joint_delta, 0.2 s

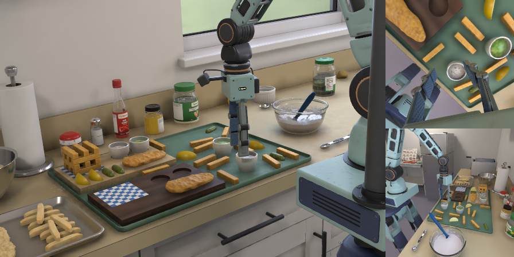R joints -17 15 -2 126 1 39 -55, 389 94 83, 0 0 -100, 93 -35 0, 70. Torso joints 409. Base. Camera -625 804 541, 82 -47 -32, -51 -86 -6

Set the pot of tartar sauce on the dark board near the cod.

R515505485504499493509500
